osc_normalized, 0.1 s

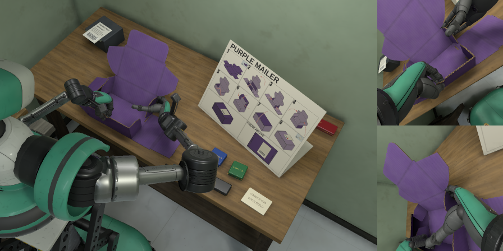R 505 -88 890, 6 99 -15, 82 -14 -56, 96, tips 15 -27 115, 21 120 115, 4 120 117, -12 121 113, -28 117 92. L 397 27 862, -20 3 -98, -96 19 20, 0, tips 17 -44 121, 21 -57 124, 5 -56 124, -12 -55 121, -28 -56 109. Base. Camera -241 -602 2103, 50 22 -84, 41 -91 0

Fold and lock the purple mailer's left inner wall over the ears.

[-0.041, 0.006, -0.006, -0.008, -0.101, 0.000, -1.00, 0.000, 0.000, 0.000, 0.000, 0.000, 0.000, 0.000, 0.000, 0.000, 0.000, 0.000, 0.000, 0.000, 0.000, 0.000, 0.000, 0.000, 0.000, 0.000, 0.000, 0.000, 0.99, 0.000, 0.000, 0.000, 0.000, 0.000, 0.000, 0.000, 0.000, 0.000, 0.000, 0.000, 0.000, 0.000, 0.000, 0.000, 0.000, 0.000, 0.000]
